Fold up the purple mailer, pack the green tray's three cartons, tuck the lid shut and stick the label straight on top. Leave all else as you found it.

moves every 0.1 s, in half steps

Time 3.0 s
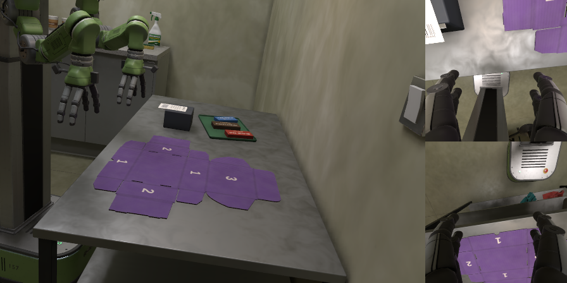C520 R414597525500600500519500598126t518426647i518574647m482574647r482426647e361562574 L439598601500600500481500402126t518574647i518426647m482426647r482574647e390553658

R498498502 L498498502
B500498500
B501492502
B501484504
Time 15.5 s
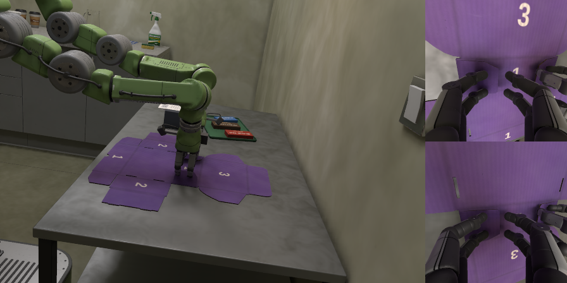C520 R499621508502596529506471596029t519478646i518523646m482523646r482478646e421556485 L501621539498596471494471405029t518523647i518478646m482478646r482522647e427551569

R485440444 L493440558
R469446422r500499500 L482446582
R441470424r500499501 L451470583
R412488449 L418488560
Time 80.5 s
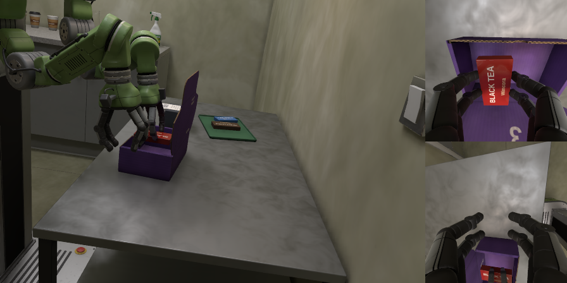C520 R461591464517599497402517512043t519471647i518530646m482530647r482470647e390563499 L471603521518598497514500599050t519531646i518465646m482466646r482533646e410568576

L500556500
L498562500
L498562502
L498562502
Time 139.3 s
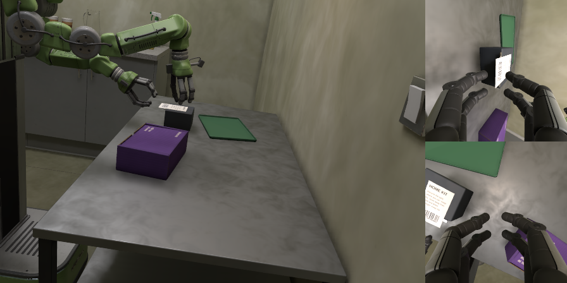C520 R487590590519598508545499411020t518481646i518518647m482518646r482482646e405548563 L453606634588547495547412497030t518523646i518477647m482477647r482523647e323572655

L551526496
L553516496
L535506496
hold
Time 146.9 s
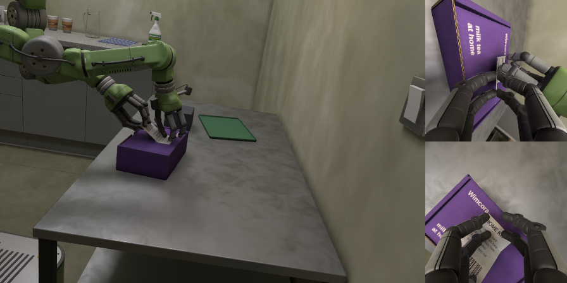C520 R485605533523596517562499422020t518481646i518518647m482517645r482483646e396553504 L462600534580559487558419490000t518506646i518495645m482495645r482506645e354579590

Rr500499501
Rm500502502
Rr500498501
hold
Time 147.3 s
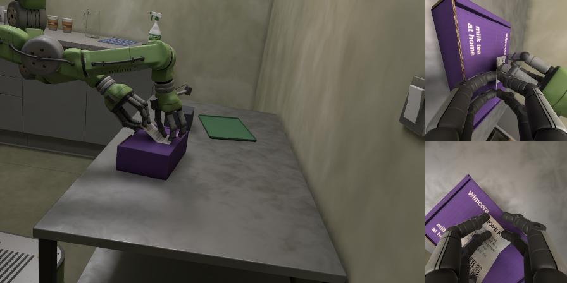C520 R485605533523596517562499422020t518481646i518518647m482516646r482483646e396553504 L462600534580559487558419490000t518506646i518495645m482495645r482506645e354579590

R496512500m500503502r500498501
L500498502
Rm500504502 L500498504
Rr500498502
Rm500505503
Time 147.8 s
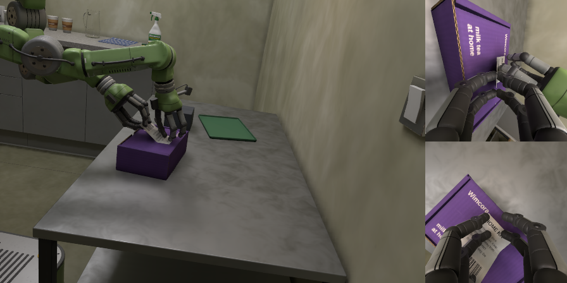C520 R485605533523596517562499422020t518481646i518518647m482516646r482483646e396553504 L462600534580559487558419490000t518506646i518495645m482495645r482506645e354579590

hold
R496512500m500506503r500497502
Lt500492496i500510495m500510495r500488494
Lt500500501i500501500m500501500r500499500
Rm500507502r500496501 Lt500501500i500499500m500499500r500501500
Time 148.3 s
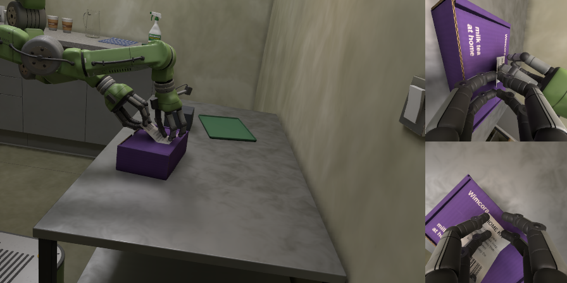C520 R485605533523596517562499422020t518481646i518518647m482516646r482483647e396552504 L462600534580559487558419490000t518507646i518494645m482495645r482506646e354579590

Lt500501500i500499500m500498500r500502500
Lt500502499i500498500m500498500
Rm500508503 Lt500502500i500498500m500497500r500503500
Rr500495501 Lt500506500i500493500m500493501r500505500
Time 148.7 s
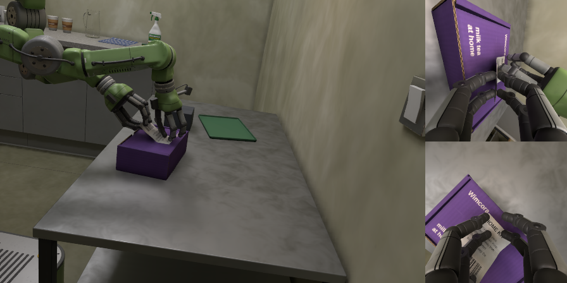C520 R485605533523596517562499422020t518481646i518518647m482516646r482483646e396552504 L462600534580559487558419490001t518509646i518492646m482493645r482509646e354579590

Lm500491501r500506500
Rm500509503 Lm500491501
Li500497501m500493501r500503501
L500500502t500501500
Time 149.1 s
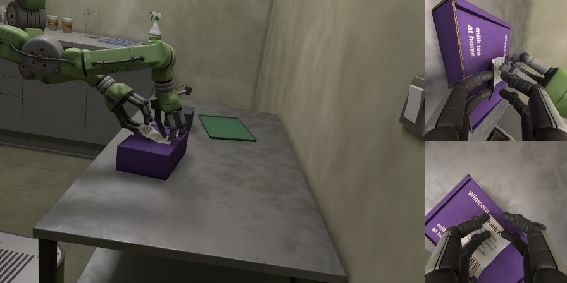C520 R485605533523596517562499422020t518481646i518518647m482517646r482482646e396553504 L462600534580559487558419490012t518514646i518486646m482483646r482514646e354579590

Rm500510503r500496502 L497500508
L495500509
L495500507m500500501
Rm500510503 L494498503m500501500
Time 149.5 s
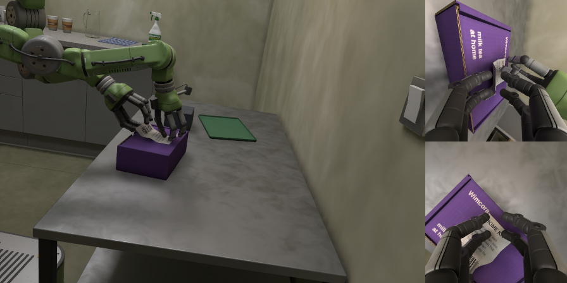C520 R485605533523596517562499422020t518481646i518518647m482517646r482482646e396553504 L461600536580559487558419490014t518515646i518485647m482481647r482515647e353579591

Rm500510503 L492498501m500502500
L490498499m500503500
Rm500511503 L490498499
L488498501m500502499
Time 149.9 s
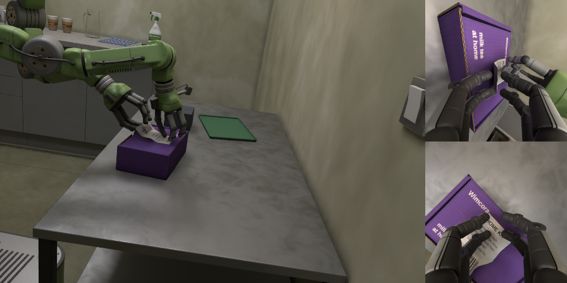C520 R485605533523596517562499422020t518481646i518518647m482517646r482482647e396552504 L460600536580559487558419490014t518515646i518485647m482483648r482515647e352579592

R496512500500500500500 L488498501m500502498
L488498501m500502498
Rm500511504 L486498500m500502498
Rr500495502 L486498500
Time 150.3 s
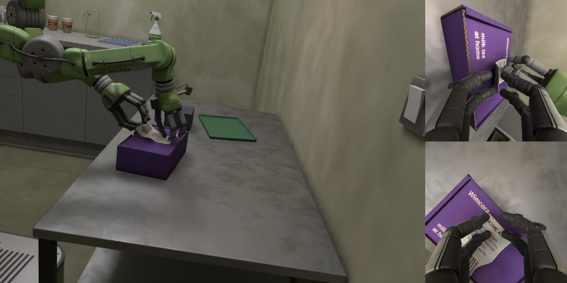C520 R485605533523596517562499422020t518481646i518518647m482517646r482482647e396552505 L459600537580559487558419490014t518515646i518485647m482486647r482515647e351579593

Rm500512504 Lm500499500
hold
Rr500496501
R499514496
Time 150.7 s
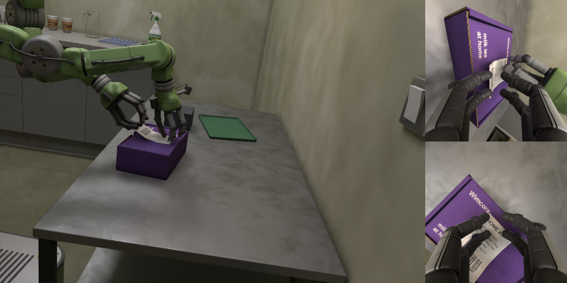C520 R484605533523596517562499421020t518481646i518518647m482518647r482481647e396552505 L458600537580559487558419490014t518515646i518485647m482485646r482515647e350579593

Rm500511503
Rm500511503
L500500498
Rr500497500
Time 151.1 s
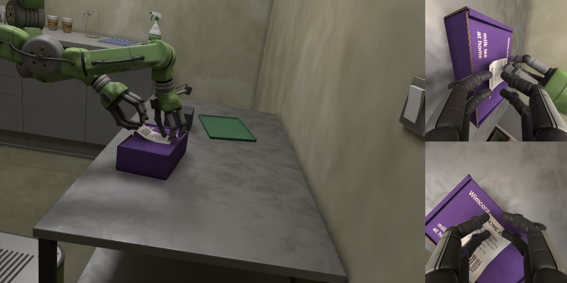C520 R485605533523596517562499421020t518481646i518518647m482518647r482481647e396552505 L458600537580559487558419490014t518515646i518485647m482485646r482515647e350579593

hold
Rr500498500
L500500498
R498512500r500499501 L498500500
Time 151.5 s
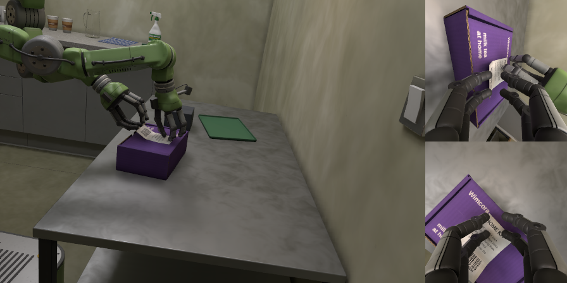C520 R485605533523596517562499421020t518481646i518518647m482518647r482480647e396552505 L458600536580559487558419490014t518515646i518485647m482485646r482515647e351579593

R500510504r500500501 L490496503500500502500
R501506508 L478492511501500508500
R499494508 L473480537504500519500
R491482505r500501500 L476468562505500527500
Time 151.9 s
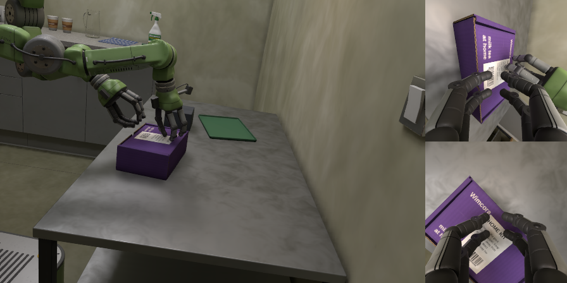C520 R485604534523596517562499421020t518481646i518518647m482523648r482480647e396552505 L455598540576564487563423489014t518515646i518485647m482485646r482515647e349578594

R471480504 L490460579504500529500
R451488506m500494498r500502499 L507458588504500531500
R455506506m500491497 L521460591506500531500
R475518503m500491497 L527464590506500531500
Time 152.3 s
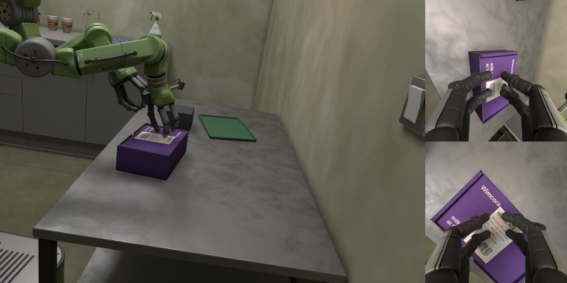C520 R478602536523596517562499422020t518481646i518518647m482523648r482482647e390555505 L455590557560579489578439487014t518515646i518485647m482485646r482515647e353574591

R492524499 L535470591506498529500
R498524500 L541474592506498529500
R500516500m500499500 L543476592507500527500
R496512500 L539478588505500525500
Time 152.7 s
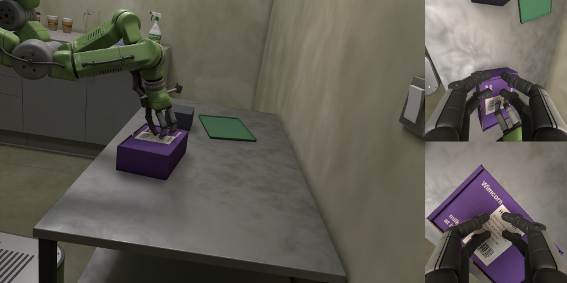C520 R477605536523596517562499422020t518481646i518518647m482518646r482482646e389556505 L463585576543590492589456485014t518515646i518485647m482485646r482515647e369567588

R492496501 L530484564504498519500
R484480502 L519490539504498513500
R463476505 L506494517
R445484507 L498494504502500500500
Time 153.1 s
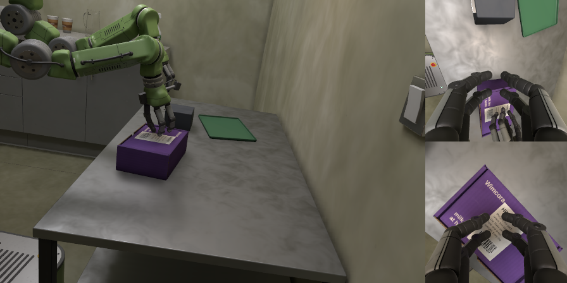C520 R474602537523596517562499422020t518481646i518518647m482518647r482482646e386557504 L468583586533594494593466484014t518515646i518485647m482485646r482515647e379561590

R451506506
R473520503
R492526501
R498524500
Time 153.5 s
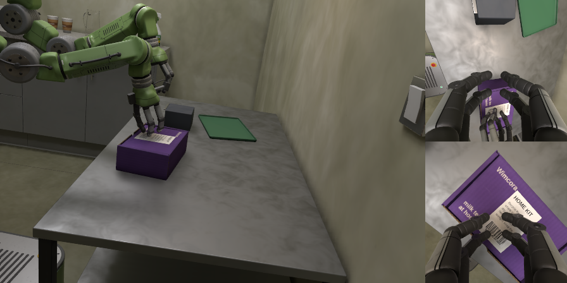C520 R467605538523596517562499422020t518481646i518518647m482518646r482482646e381560504 L467583586534594494593466484014t518515646i518485647m482485646r482515647e378561590

R500514498
R498510498
R496490500
R496470500
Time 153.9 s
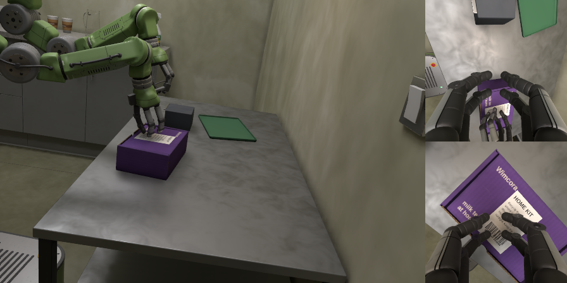C520 R467605538523596517562499422020t518481646i518518647m482518646r482482646e381559504 L467583586534594494593466484014t518515646i518485647m482485646r482515647e378561590

R500468500
hold
L496498500
hold
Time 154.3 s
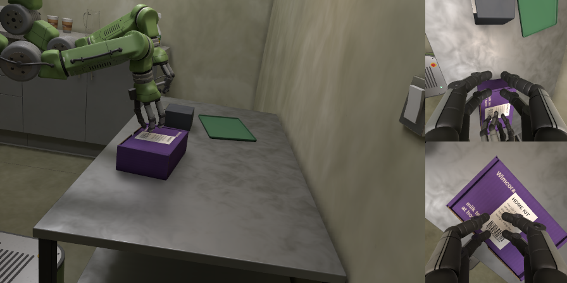C520 R467601538523596517562499422020t518481646i518518647m482518647r482482646e381558504 L467583586534594494593466484014t518515646i518485647m482485646r482515647e378561590

R498498498
hold
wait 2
L496498500
hold
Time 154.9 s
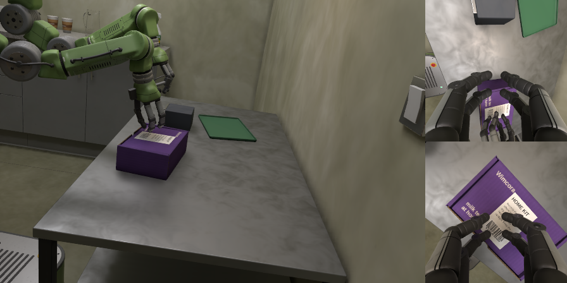C520 R467601537523596517562499422020t518481646i518518647m482518647r482482646e381558504 L467583586534594494593466484014t518515646i518485647m482485646r482515647e378561590

hold
hold
R495474489t500494500i500507500m500506500r500494500 Lt500506500i500494500m500494500r500506500
R491450475t500489500i500512500m500511500r500488500 Lt500512500i500488500m500489500r500512500
R484436450500506500500t500484500i500517500m500516500r500483500 Lt500516500i500484500m500484500r500516500
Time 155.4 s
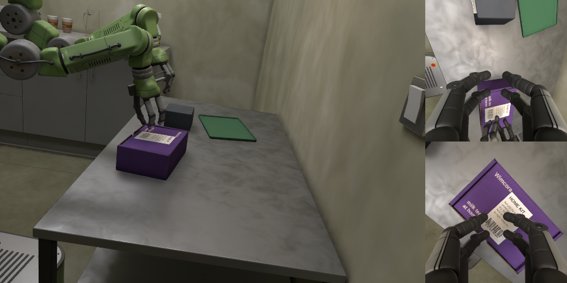C520 R467596535523596517562499422031t518476646i518523647m482523647r482477647e381557503 L467583586534594494593466484024t518520646i518481647m482480646r482519647e378561590

R479440427500512502500t500483500i500518500m500518500r500482500 Lt500517500i500482500m500482500r500518500
R477450410500516502500t500486500i500515500m500515500r500485500 Lt500517500i500481500m500481500r500518500
R476464400498520502500m500510500
R477470396498522504500 Li500492500
